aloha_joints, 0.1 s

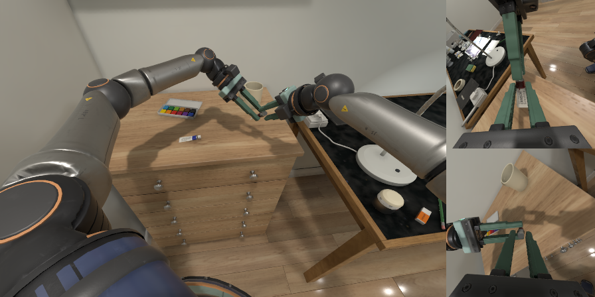R joints 93 -12 -92 49 -80 42 62, 561 240 146, 30 68 -67, 5 -71 -70, 21. L joints 82 55 -80 65 -48 71 -101, 570 268 127, 23 -74 -63, -92 4 -39, 20. Torso joints 317. Camera 104 50 479, 55 43 -71, 61 -79 0
[1.439, 0.964, -1.395, 1.131, -0.835, 1.237, -1.770, 0.25, 1.622, -0.202, -1.609, 0.856, -1.393, 0.732, 1.084, 0.26, 0.317]

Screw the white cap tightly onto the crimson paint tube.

[1.439, 0.965, -1.395, 1.132, -0.835, 1.237, -1.770, 0.23, 1.610, -0.201, -1.583, 0.853, -1.416, 0.745, 0.601, 0.26, 0.317]
